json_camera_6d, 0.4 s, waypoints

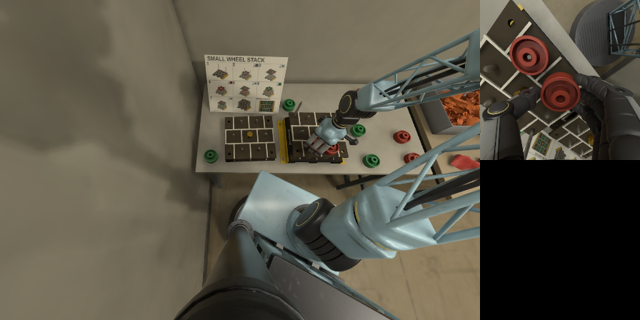R 364 -79 769, -1 33 94, -71 66 -24, 68, tips 0 -46 176, 30 33 178, 0 46 178, -30 36 178. Base. Camera 868, 0 -33 -94
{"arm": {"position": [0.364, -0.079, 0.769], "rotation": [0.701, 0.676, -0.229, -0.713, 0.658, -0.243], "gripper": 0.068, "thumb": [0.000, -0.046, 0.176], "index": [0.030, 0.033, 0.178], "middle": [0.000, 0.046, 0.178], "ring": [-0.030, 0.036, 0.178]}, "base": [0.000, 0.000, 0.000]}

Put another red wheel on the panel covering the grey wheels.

{"arm": {"position": [0.364, -0.070, 0.796], "rotation": [0.700, 0.676, -0.229, -0.714, 0.656, -0.246], "gripper": 0.054, "thumb": [0.000, -0.023, 0.171], "index": [0.030, 0.026, 0.176], "middle": [0.000, 0.027, 0.175], "ring": [-0.030, 0.025, 0.176]}, "base": [0.000, 0.000, 0.000]}
